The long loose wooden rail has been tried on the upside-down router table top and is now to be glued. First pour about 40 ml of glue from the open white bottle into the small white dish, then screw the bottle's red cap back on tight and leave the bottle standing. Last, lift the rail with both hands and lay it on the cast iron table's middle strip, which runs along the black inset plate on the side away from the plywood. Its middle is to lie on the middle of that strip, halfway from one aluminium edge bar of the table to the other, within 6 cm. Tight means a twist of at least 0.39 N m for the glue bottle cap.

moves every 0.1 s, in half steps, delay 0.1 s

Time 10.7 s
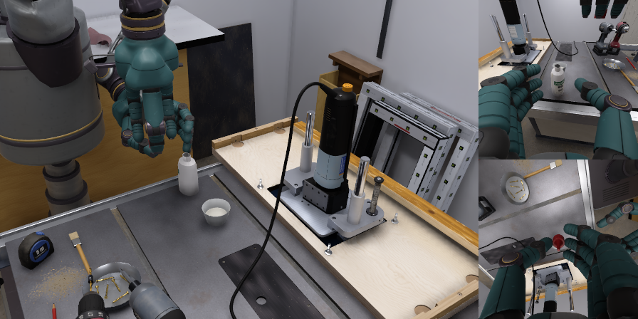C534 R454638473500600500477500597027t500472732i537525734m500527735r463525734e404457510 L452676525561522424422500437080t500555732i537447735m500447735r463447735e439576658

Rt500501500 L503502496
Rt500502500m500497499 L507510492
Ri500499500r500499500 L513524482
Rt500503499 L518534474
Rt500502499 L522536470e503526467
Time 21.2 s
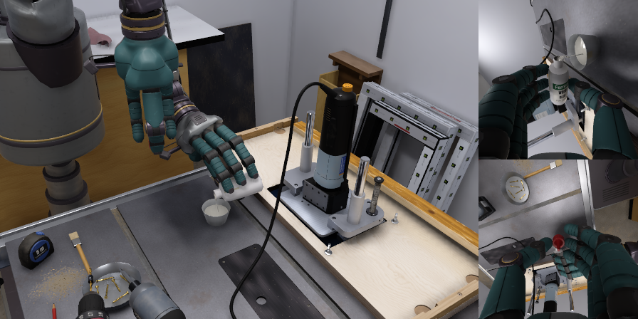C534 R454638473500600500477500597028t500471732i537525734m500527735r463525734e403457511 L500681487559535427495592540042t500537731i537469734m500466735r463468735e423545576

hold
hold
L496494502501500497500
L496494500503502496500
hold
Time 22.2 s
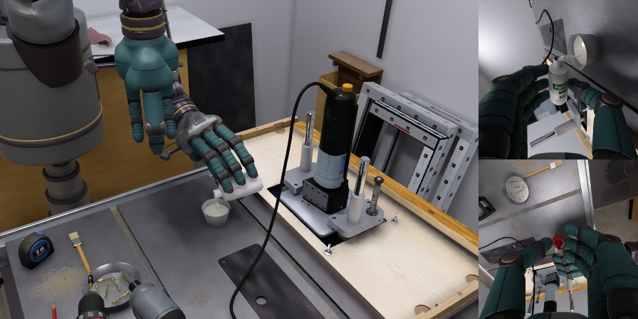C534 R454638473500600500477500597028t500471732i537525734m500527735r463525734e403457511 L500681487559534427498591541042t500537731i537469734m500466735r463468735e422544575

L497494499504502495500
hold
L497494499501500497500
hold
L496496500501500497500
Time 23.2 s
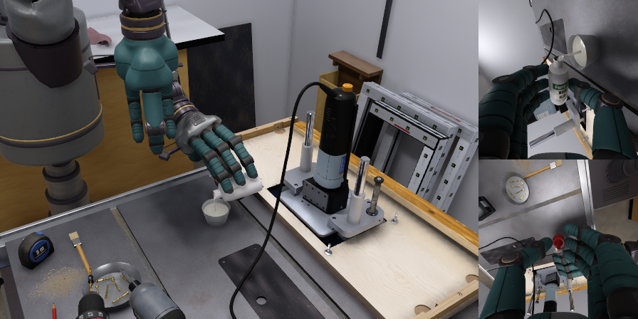C534 R454638473500600500477500597028t500471732i537525734m500527735r463525734e403457511 L500681487559535427495592539042t500537731i537469734m500466735r463468735e423545577

L497500511476488527500
L496496509477490528500
L495490507479490528500e520506541
L494480506479490525500e516500539
L491480505479490525500e516502537
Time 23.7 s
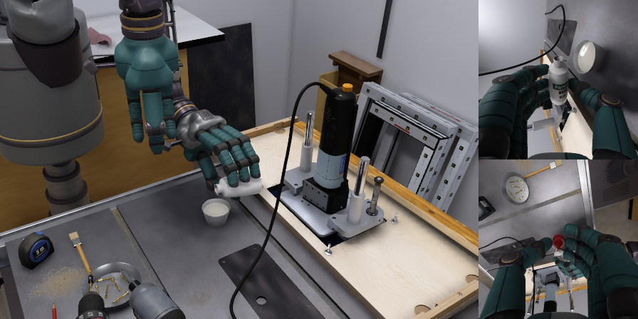C534 R454638473500600500477500597028t500471732i537525734m500527735r463525734e403457511 L500682490559535427467593517042t500537731i537469734m500466735r463468735e430547589

L491480505478490523500
L493486504483492518500
L495492503487494514500
L494494501489496513500
L492496502489496513500
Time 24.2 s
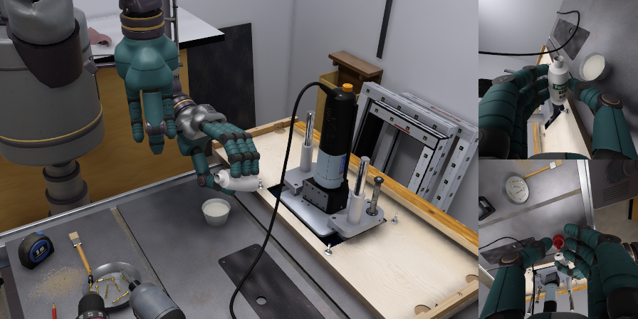C534 R454638473500600500477500597028t500471732i537525734m500527735r463525734e403457511 L498679491559535427447585497042t500537731i537469734m500466735r463468735e434547599

L494494501493498508500
L496496500496500502500
hold
hold
hold
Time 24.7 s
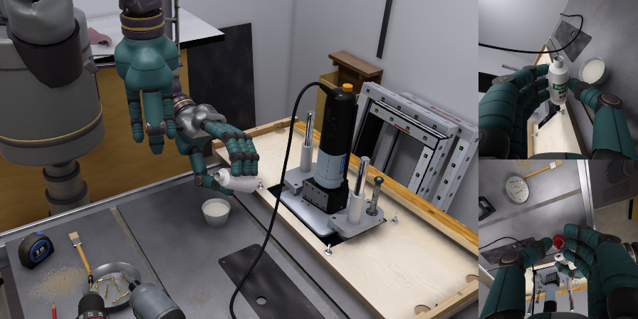C534 R454638473500600500477500597028t500471732i537525734m500527735r463525734e403457511 L498679491559534427442581492042t500537731i537469734m500466735r463468735e435548601

hold
hold
hold
hold
hold
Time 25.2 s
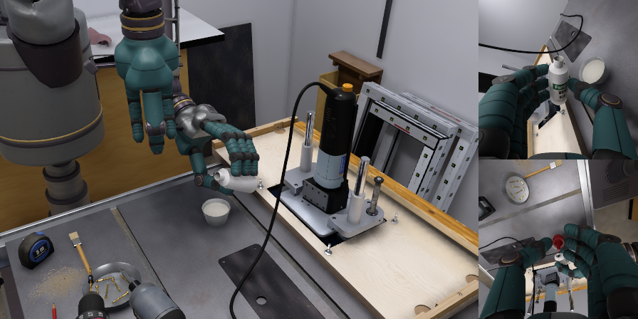C534 R454638473500600500477500597028t500471732i537525734m500527735r463525734e403457511 L498679491559534427443581492042t500537731i537469734m500466735r463468735e435548602

hold
hold
hold
L494496501496496505500
L492496502491494512500
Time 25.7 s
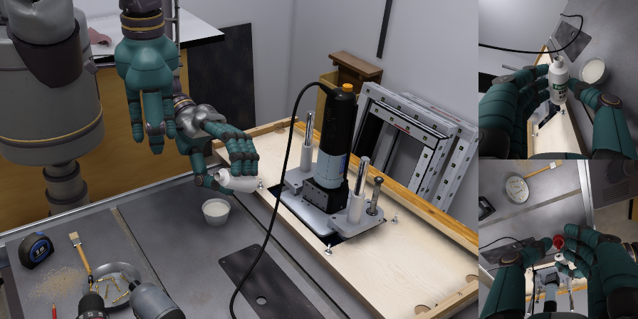C534 R454638473500600500477500597028t500471732i537525734m500527735r463525734e403457511 L498679491559534427443582492042t500537731i537469734m500466735r463468735e435548602

L488494504486492517500
L483488507483492518500
L467492515479492520500
L454498525476492522500
L445506529470490525500
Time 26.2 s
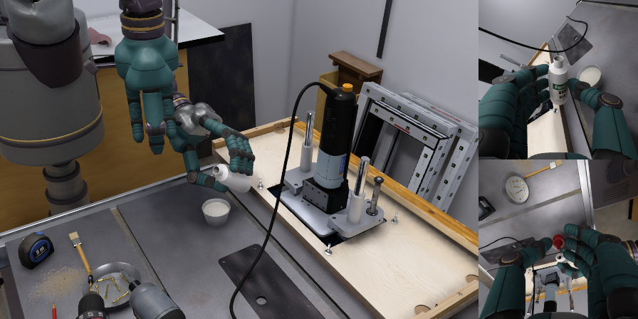C534 R454638473500600500477500597028t500471732i537525734m500527735r463525734e403457511 L494678492559534427432569477042t500537731i537469734m500466735r463468735e437550609

L444506530469490526500e515556562
L443508533469490526500e513558566
L442506531469490526500e510560569
L443508533467490527500e506570565
L444506530467490527500e502570567
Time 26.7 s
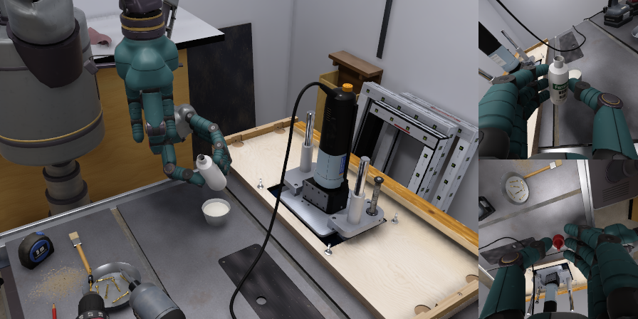C534 R454638473500600500477500597028t500471732i537525734m500527735r463525734e403457510 L479681501560530425421541453042t500537731i537469734m500466735r463468735e441562627

L443510533469490526500e498572564
L446510531469490523500e495574562
L456516524475492520500
R498498501 L468526517479494516500
R503502510 L481530508
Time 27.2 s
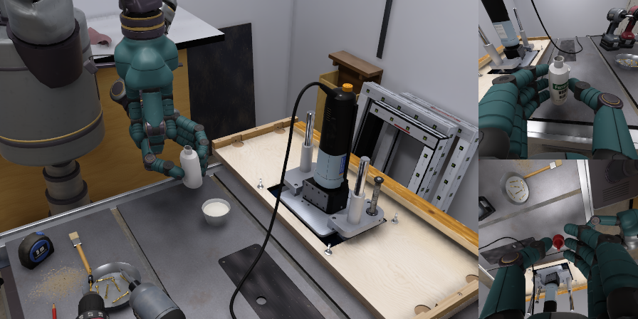C534 R454637473500600500477500597028t500471732i537525734m500527735r463525734e403458511 L466684509561524425422506438042t500537731i537469734m500466735r463468735e441579643

R506508524500496500500 L491528505496500502500
R515516549498490501500 L496516502
R525526571498486501500 L496508502
R531532588497484499500 L498502501
R533536594499482498500
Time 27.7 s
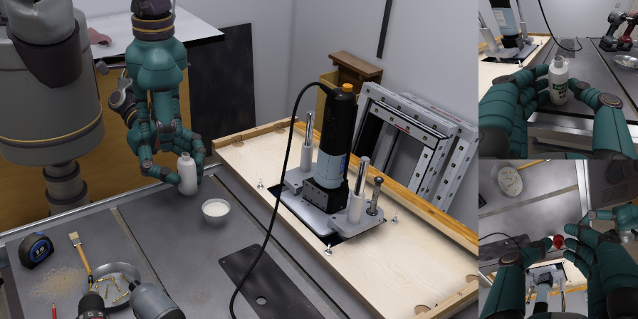C534 R458642483499600499471501596028t500471732i537525734m500527735r463525734e407459510 L463691510561523424422500437042t500537731i537469734m500466735r463468735e439588646

R533534594500480500500
R531534590500482500500
R527534576502484499500
R519532560502488499500
R509526534502492499500
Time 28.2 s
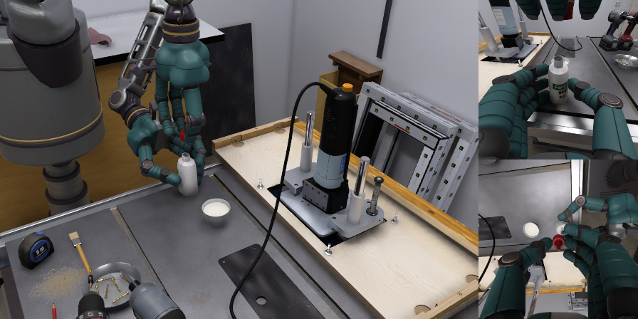C534 R468654507499600497454502589028t500471732i537525734m500527735r463526734e424465513 L464691510561523424422500437042t500537731i537469734m500466735r463468735e439588645

R498518513 L496496500
R495508503
hold
hold
hold
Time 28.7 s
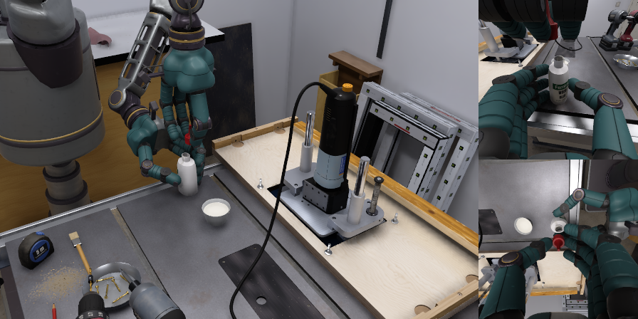C534 R469658510499600497452502588028t500471732i537526734m500527735r463526734e428467514 L463691510561523424422500437042t500537731i537469734m500466735r463468735e439588645

L498496501
hold
R497496499 L498496501
L498496501
hold
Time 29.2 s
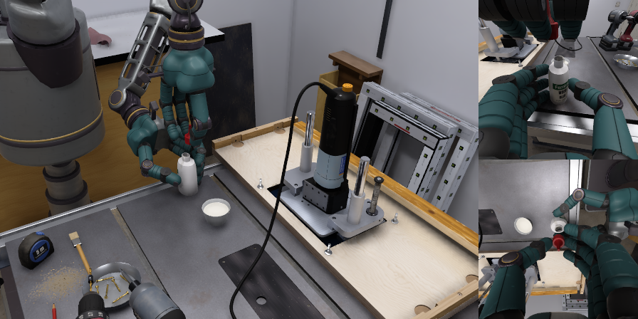C534 R469657510499600498452502588028t500471732i537526734m500527735r463526734e428467513 L464691510561523424422500437042t500537731i537469734m500466735r463468735e439588645

L498496501
hold
hold
hold
hold
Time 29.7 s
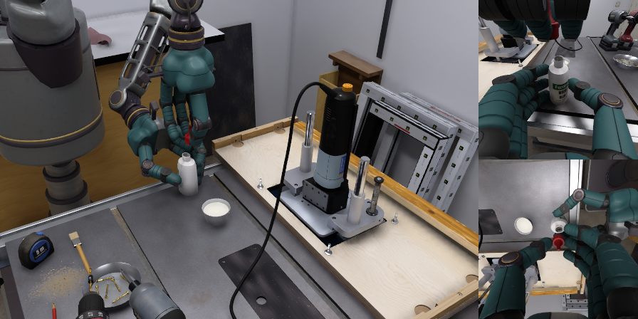C534 R469657510499600498452502588028t500471732i537526734m500527735r463526734e428467513 L464691510561523424422500437042t500537731i537469734m500466735r463468735e439588646

hold
hold
hold
hold
R495502498
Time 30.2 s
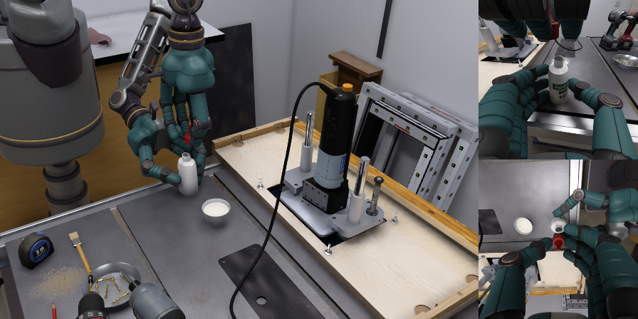C534 R469657510499600498452502588028t500471732i537526734m500527735r463526734e428467513 L464691510561523424422500437042t500537731i537469734m500466735r463468735e439588646

R492506498502500499500
R488516495
R485522494503500501500
R484526495
R485526494
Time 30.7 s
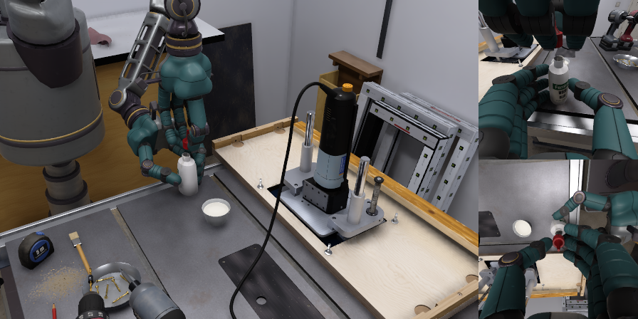C534 R467661509499600499452500588028t500471732i537526734m500527735r463526734e431469512 L464691510561523424422500437042t500537731i537469734m500466735r463468735e439588646

R489522497
R496516500
R498512501500500500500
R496512502
R496508500
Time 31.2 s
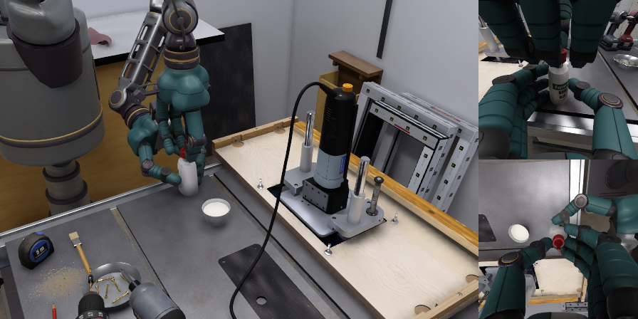C534 R466668508498600500452499588028t500471732i537526734m500527735r463526734e437473511 L464691510561523424422500437042t500537731i537469734m500466735r463468735e439588646

R497504499
Re513506502
hold
hold
hold
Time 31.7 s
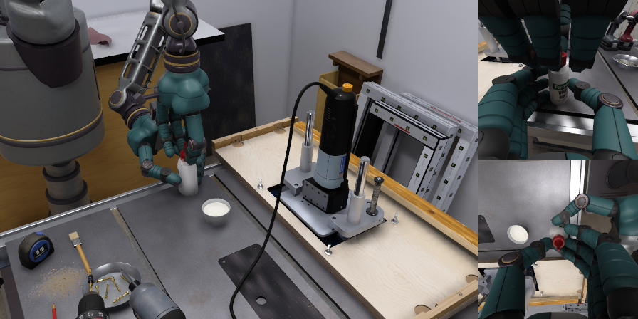C534 R466670508498600500452499588028t500472732i537526734m500527735r463526734e439474511 L464691510561523424422500437042t500537731i537469734m500466735r463468735e439588645

hold
R496498502
hold
hold
R497498499500522500500
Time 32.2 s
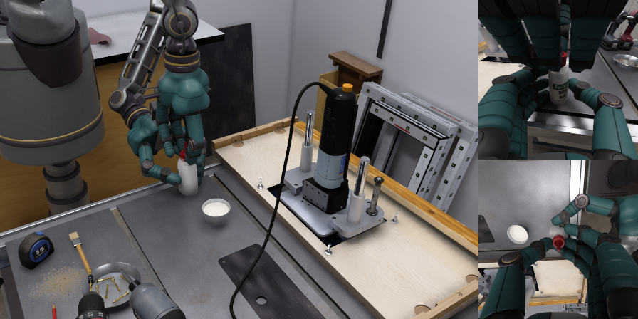C534 R466670508498600500452499588028t500472732i537526734m500527735r463526734e439474512 L464691510561523424422500437042t500537731i537469734m500466735r463468735e439588645

R497496499500546500500t500503499i500499500m500497499r500499500
R497496499502572499500t500506498i500497499m500495498r500497499
R498498501502590499500t500509497i500495499m500493498r500495499
R497498499500598500500t500509497
R496496500500598500500m500493498
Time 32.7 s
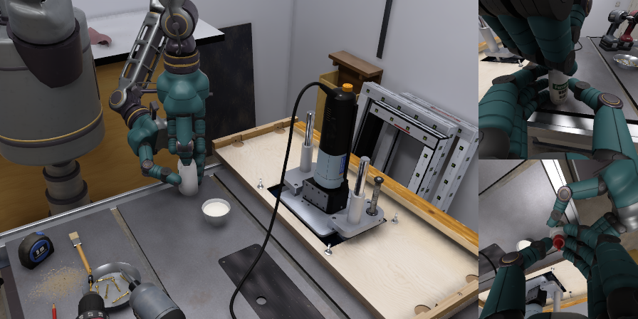C534 R466670508499600501501499600026t500473731i537523734m500527735r463523734e440474513 L464691510561523424422500437042t500536731i537469734m500466735r463468735e439588646

R496496500500598500500t500507498m500492498
R496496500500598500500t500506498
R497496499502598499500t500505498m500493498
R498496501502598499500t500505499i500501501r500501501
R496496500500596500500t500504499
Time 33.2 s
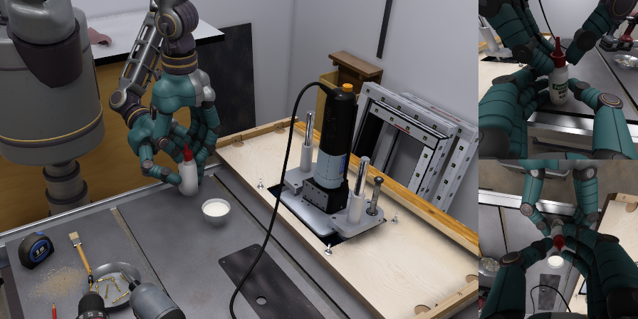C534 R466670508500600502583499556025t500474731i537521733m500527735r463521733e441474516 L464691510561523424422499437042t500536731i537468735m500466735r463467735e439588646

R496498502500596500500
R496498502502598499500t500504499m500495498r500501500
R496496500502598499500t500503499i500501500
R496496500502598499500e517504523
R496498502500598500500r500501500
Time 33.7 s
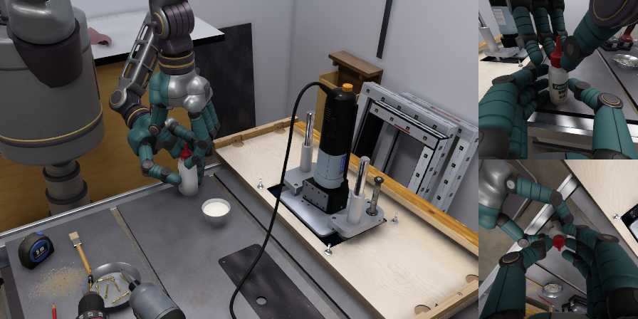C534 R465670508502600501590499456026t500473732i537522734m500527735r463522734e443474521 L464691510561523424422500437042t500536731i537468735m500466735r463467735e439588645

R499498503500602500500t500503499
R496496502500600500500
R496496502502596499500t500504499m500495499
R496498502502596499500t500505499r500499500
R496498500500598500500i500499500
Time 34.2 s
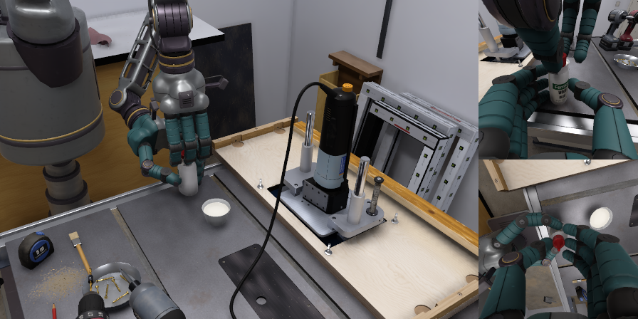C534 R465670508502600500525499403026t500473732i537523734m500527735r463523734e447474528 L464691510561523424422500437042t500536731i537468735m500466735r463467735e439588645

R497496504500598500500
R499496503500598500500t500505498
R498498501500598500500
R498498501500598500500t500503499i500501500m500496499r500501500
R498498501498598501500
